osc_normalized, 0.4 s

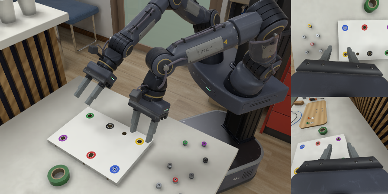R 753 136 121, 75 37 -55, 44 -90 0, 50. L 626 352 110, 32 17 -93, 47 -88 0, 50. Camera 814 852 687, -29 -72 -63, -93 37 0

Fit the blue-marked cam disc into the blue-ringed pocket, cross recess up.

done
